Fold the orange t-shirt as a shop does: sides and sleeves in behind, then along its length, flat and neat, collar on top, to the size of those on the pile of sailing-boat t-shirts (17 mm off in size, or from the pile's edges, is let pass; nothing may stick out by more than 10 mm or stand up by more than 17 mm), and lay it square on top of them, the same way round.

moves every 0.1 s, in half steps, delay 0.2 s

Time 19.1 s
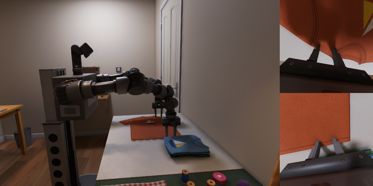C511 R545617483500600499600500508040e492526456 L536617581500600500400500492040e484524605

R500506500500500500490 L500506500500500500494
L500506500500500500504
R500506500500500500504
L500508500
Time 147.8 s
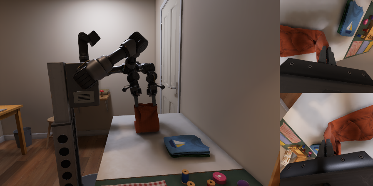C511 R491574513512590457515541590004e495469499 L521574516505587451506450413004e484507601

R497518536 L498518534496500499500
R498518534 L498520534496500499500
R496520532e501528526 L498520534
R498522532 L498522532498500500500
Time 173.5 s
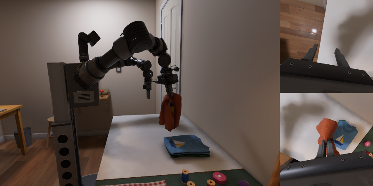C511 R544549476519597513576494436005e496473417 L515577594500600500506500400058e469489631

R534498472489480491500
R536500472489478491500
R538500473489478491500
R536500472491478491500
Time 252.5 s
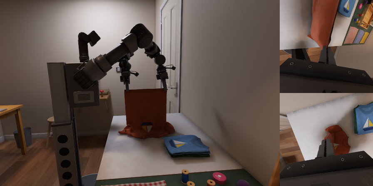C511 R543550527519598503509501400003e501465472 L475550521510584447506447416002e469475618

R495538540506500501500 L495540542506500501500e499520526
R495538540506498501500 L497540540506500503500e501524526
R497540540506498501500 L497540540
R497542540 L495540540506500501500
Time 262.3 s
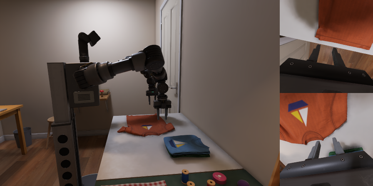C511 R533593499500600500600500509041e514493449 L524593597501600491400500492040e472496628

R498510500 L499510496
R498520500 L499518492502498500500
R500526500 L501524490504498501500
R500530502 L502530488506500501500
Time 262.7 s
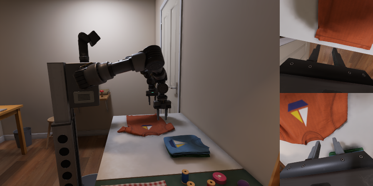C511 R533595499500600500600500509041e515494449 L524594597501600491400500492040e473497627

R500532502 L500532488506500501500
R498534502 L500534488506500501500
R498532502500500498500 L499532492
R500532502 L499532492504500501500e509530491
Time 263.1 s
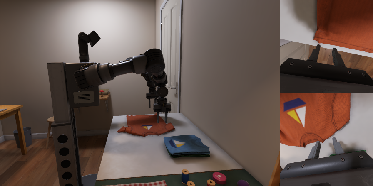C511 R533601499500600500600500509041e516499450 L524601594500600494400500491040e476501623

R500532500 L499532492504500501500e509538493
R500532500 L499534492504500501500
R498532500 L501534494
R500530502 L499532494502500500500
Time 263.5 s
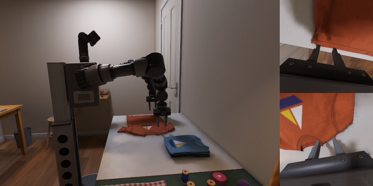C511 R533608500500600500600500509041e517504451 L524607592500600497400500491040e478508621

R500528502 L499530496502500498500
R500522502 L499524496502500498500
R498516500 L500516498502500500500
hold
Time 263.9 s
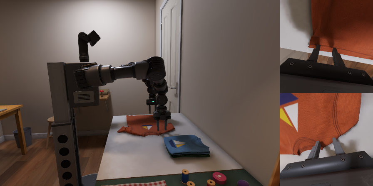C511 R533614500500600500600500509041e518508453 L524614591500600499400500491040e479512619

hold
hold
hold
hold
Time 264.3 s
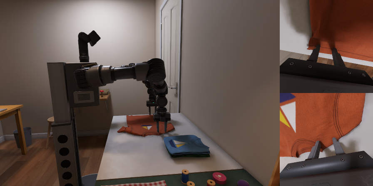C511 R532616500500600500600500509041e518509453 L524615591500600500400500491040e479513619

hold
R500502500 L500502500
R500504500 L500504500
R500504500 L498506500
R500506500 L500506500
R500506500 L500506500
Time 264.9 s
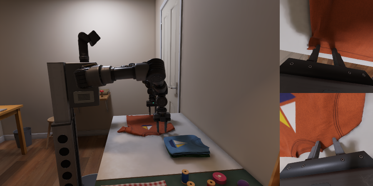C511 R532616500500600500600500509041e518509453 L524616591500600500400500491040e479513618

R500506500 L500506500
R500506500 L500506500
R500506500 L500506500
R500506500
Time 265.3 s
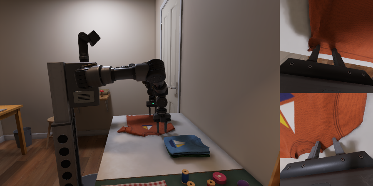C511 R533617500500600500600500509041e518510453 L524617591500600500400500491040e479514618

L500506500
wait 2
R500506500500500500493 L500506500500500502493
hold
R500506500500500500495
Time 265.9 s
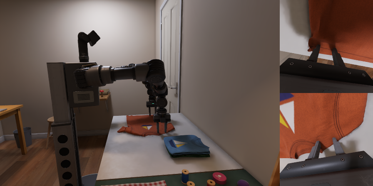C511 R533617500501600500600499509041e518510453 L524617591500600500400500491040e479514618

hold
hold
L498508500
R502506500500500500493 L498508500500500502493
L498506500
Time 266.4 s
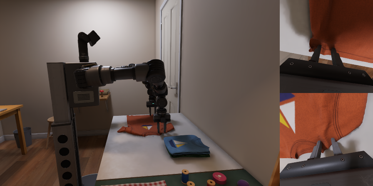C511 R532617500500600500600500509032e518510453 L524617591500600500400500491033e479514618

hold
hold
R500506500500500500493 L498508500500500502493
hold
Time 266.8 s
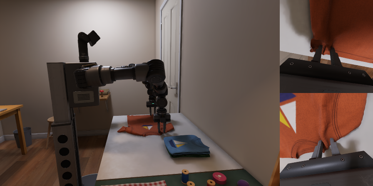C511 R532617500500600500600500509025e518510453 L524617591500600499400500491027e479514618

hold
L498506502
R500506498500500500493 L498506502500500502493
hold
L498508500
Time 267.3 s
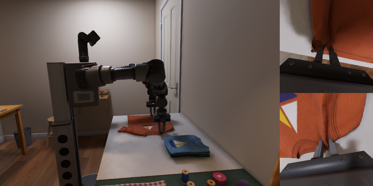C511 R532617500500600500600500509012e518510453 L524617591500600499400500491014e479514619

hold
R502506500500500500496 L498506500502500500495
hold
L500508500500500502497
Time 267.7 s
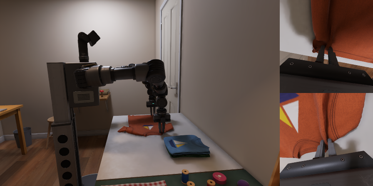C511 R532617500501600501600499509006e518510453 L524617591501600500400501491007e479514619

R500508498
R500506500500500500497
hold
L498506500500502502497
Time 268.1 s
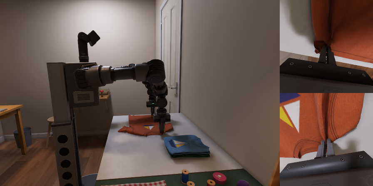C511 R532617500501600501600499509004e518511453 L524617591500600499400500491004e479514618

hold
hold
L500508500
hold
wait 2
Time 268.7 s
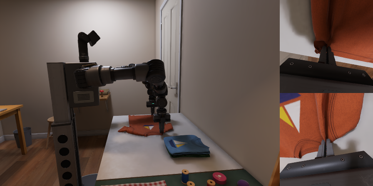C511 R532617500501600501600499509004e518511453 L524617591500600499400500491004e479514618

hold
R500502498 L498502502
R500496498 L498496502
R498486498 L496488503502500500500
R496478498498500502500 L496478503
R492468497 L492468503
R492464499 L490464503
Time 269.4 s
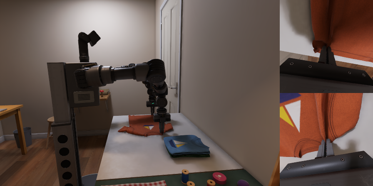C511 R532616500500600501600500509004e518509452 L524616592500600500400500491003e479512619

R490462499 L490462503500500502500
R488460498500500502500 L488460500
R484460498499500504500 L484460498
R482460498 L480460497499500504500
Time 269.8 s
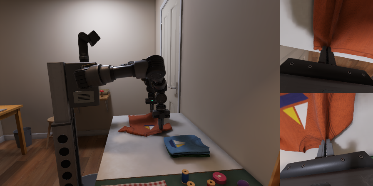C511 R531608499500600500600500509004e517503450 L522608592500600500400500491003e477506622

R478462497499500504500 L478462497
R478462497 L476462497499500504500
R476462497499500504500 L476462497499500504500
R474462499499500504500 L474464499
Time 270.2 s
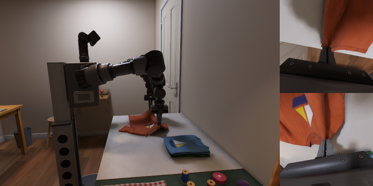C511 R527600499498600500600502509004e515498448 L518600592498600500400498492003e475500624

R472464498 L472464496499500504500
R472466498499500504500 L470466496
R470468496 L472466498499500504500
R470468498499500504500 L472468498499500504500
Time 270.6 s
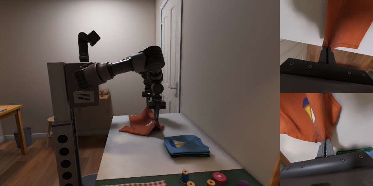C511 R521592498496600499600504509004e514492446 L512592591496600500400496491003e473495627

R470468498 L470470496501500504500
R468470498499500504500e491472495 L468470496501500504500
R466470496499500504500 L466470498499500504500
R466472496499500504500 L466470498499500504500
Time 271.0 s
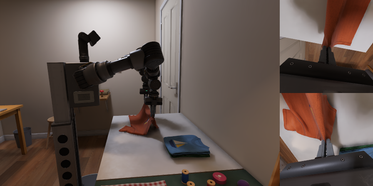C511 R515586498494600499599506509004e512487444 L506586591494600500401494491003e470490629

R466474498499500504500 L466474498499500504500
R468476498 L468478496499500504500
R472480496 L472482496
R476484497500500502500 L474484497
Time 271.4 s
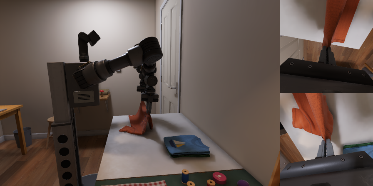C511 R508580497491600499599509509004e510483442 L499580590492600500401492491003e467486632

R482490498499500504500 L482488498500500502500
R488492500 L488492498
R494496501 L494496499
hold
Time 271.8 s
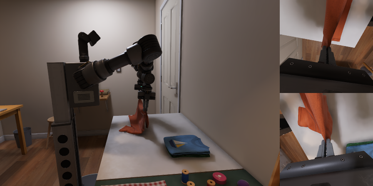C511 R504577497490599499599510508004e510482442 L495577589490600500401490492003e465484634

R498500500
hold
hold
hold
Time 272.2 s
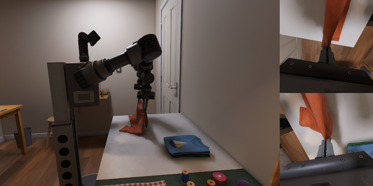C511 R503577497489599499599511508004e510482442 L494577589490600500401490491003e465484634

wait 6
L498500502
R498500502 L494500503500498502500 B501500499
R493500505500498500500 L487500504 B503500495
R489500505 L481500504500498500500 B506500490
R485500504500498500500 L477500503500498500500 B509500485
R481500506500498500500 L473500505500496500500 B511500482
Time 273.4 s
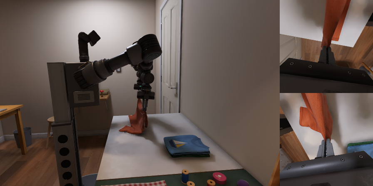C511 R503577497490599499599511508004e510481441 L494577589490599500401490491003e467484635

R480500512500496500500 L466500510500496502500 B512500480
R480500516500494500500 L462500515500494502500e479492524 B512500480
R479498520500494500500 L459498519500494500500 B512500480
R483498522500494500500 L459498519500494500500 B511500482
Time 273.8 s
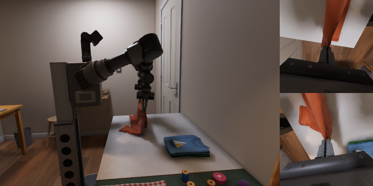C511 R502577494490599499599510505004e511481438 L496577587490599500401490494003e475484636

R487498521500494500500 L465498518500494500500 B509500485
R492500519500494500500 L471500519500494502500 B506500490
R496500518500494500500 L478500517500494502500 B504500494
R500500518500494500500 L484500516500496500500
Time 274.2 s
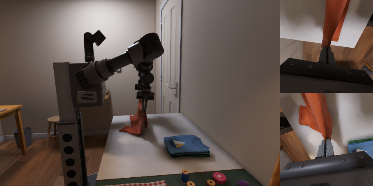C511 R502577494490599499599510505004e512481439 L496577586490599500401490494003e480483638

R502500514 L490500513500496500500
R501500510500498500500 L493500509
L495500505
hold
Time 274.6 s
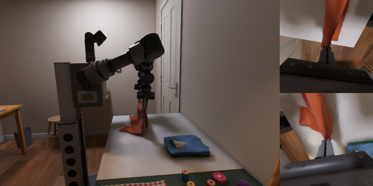C511 R503577496490599499599510507004e512481442 L495577589490599499401490492003e479484641

R502500500
hold
hold
hold
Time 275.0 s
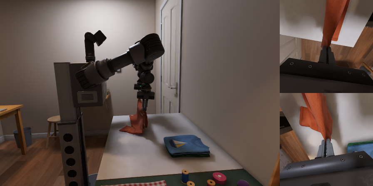C511 R503577497490599499599510508004e513481442 L494577589489599499401489492003e479484641

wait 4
R504502501 L504502501
R508504501500500502500 L508502501500500502500
R512506500499500504500 L512506502499500504500
R516508500499500506500 L516508502499500506500
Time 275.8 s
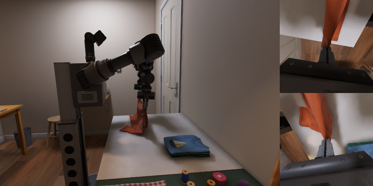C511 R504577497489599499599511508004e513481442 L495577590489599499401489492003e479484641

R520510501499500508500 L520510503499500506500
R524512501501500508500 L524512503499500506500
R524514501501500508500 L526514501499500508500
R524516503499500508500 L526516501499500508500
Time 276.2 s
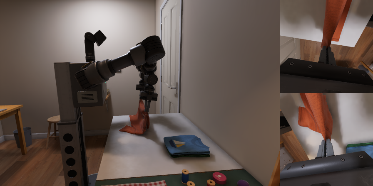C511 R508579497484599498598516508004e514484442 L499579590485599499401485492003e481486640

R524518503499500506500 L526516501499500508500
R524518503499500506500 L524516503499500506500
R522520501 L522518503499500504500
R522520501499500504500 L520520503499500504500
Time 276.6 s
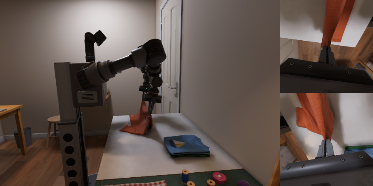C511 R513583498479598498597521508004e516488444 L504583590479598498403479492003e484489636

R522522503499500504500 L522522503499500506500
R520522503499500506500 L522524501499500506500
R520524503499500506500 L522524501499500506500
R520522501499500506500 L520522501499500504500
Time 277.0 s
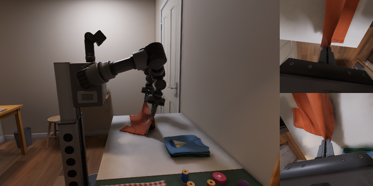C511 R517587498476597498597525508004e517492447 L509587591476597498403475492003e488493633

R520524501 L518524502501500504500
R520522503501500504500 L520524503501500504500
R520524503501500504500 L520524503499500504500
R520524501 L520524501499500504500
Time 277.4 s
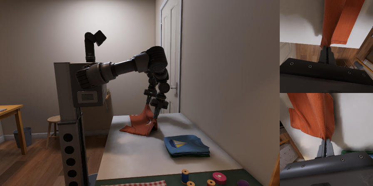C511 R522592498472596498596528508004e518496449 L513592591472596498404472492003e491497629

R520524501 L520524503
R520524503 L520524503
R520524503 L520524503
R522524503 L520524501
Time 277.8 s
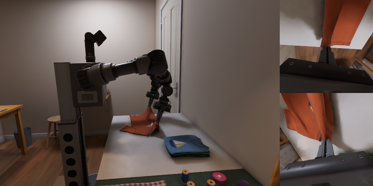C511 R526598499471596498595529508004e520500452 L517597592470595498405470492003e494500625

R522522501 L522524501
R522520501 L524520503
R524518501 L526518503
R526516503 L526516503
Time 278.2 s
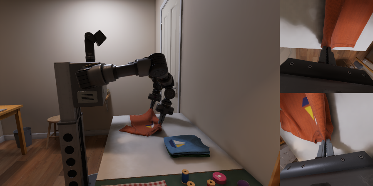C511 R531602499471596498595529508004e520503455 L522602592470595498405470492003e496504621

R528514504 L528514502
R530514504 L530512502
R530514502 L528514502
R528514504e501522524 L528516502
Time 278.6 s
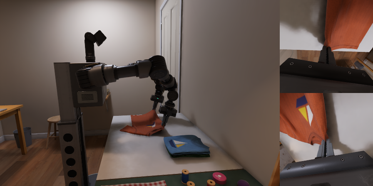C511 R536605499471596498595529508004e521506460 L528605592470596498405470492003e498507616

R526516501e499528524 L526518503
R524520503 L526518503500500498500
R522522501498500498500 L522522501
R520522501 L522520503500500498500e507528479
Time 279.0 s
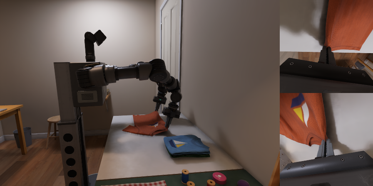C511 R542609500471596498595529508004e521511465 L533609593471596498405471492003e500511610

R518520502 L518520502500500498500e506530483
R514518502500500498500 L514518502500500498500
R510512501e499518506 L510514499
R506508499e498518502 L506510499
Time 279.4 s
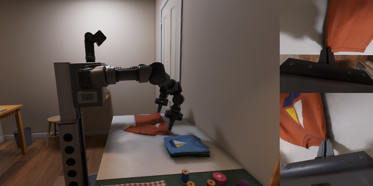C511 R546613500472596497596528508004e521515469 L537613593472596498404472492003e502517606

R502504498
R500502500
hold
hold
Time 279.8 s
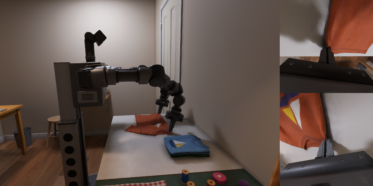C511 R547614500472596498596528508004e521517469 L538614593472596498404472492003e502518605

hold
R506498501500500500512 L504500501500500500512
R510498501500500500528 L510498501500500500529
R514498502 L514498502
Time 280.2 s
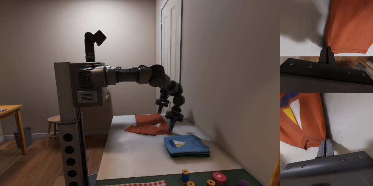C511 R547614500473596497596528508004e521517469 L539614593472596498404472492010e502518604

R516498502500500500536 L516498500500500500518
R516496500 L514498502
R514494500500500500510 L514494502
R512494502 L512492502
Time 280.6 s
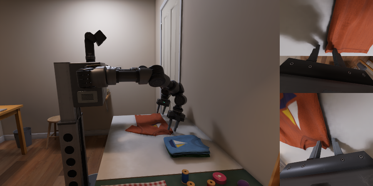C511 R550614501473596498596528508042e520518473 L542614594472596498404472492042e503520600

R510492501 L510492499
R508486501 L508488499
R508480499 L508480501500500500503
R504472501 L506470501
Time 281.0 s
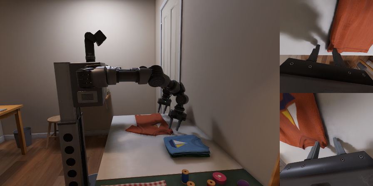C511 R552612501472596497596528508044e520518476 L544612594472596498404472492042e503520596

R502468500 L502468500
R500476500 L500476500
hold
hold
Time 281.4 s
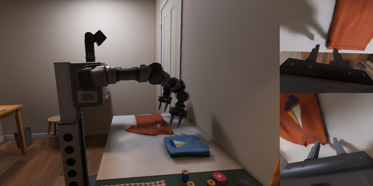C511 R553607501473596498596527508044e520514475 L545606594472596498404472492045e503516596

hold
hold
hold
R494494499 L492494501500500498500
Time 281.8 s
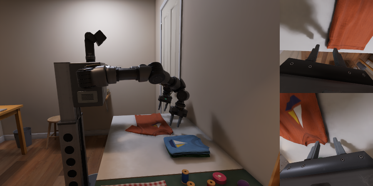C511 R553607501473596497596528508044e520514475 L545606594472596497404472492045e503516596

R486488498501500496497 L486488502499500496497
R478476497501500492500 L477476505497500492500
R470468496501500490500 L469470506497500490500
R462464495501500490500 L461464505498500488500
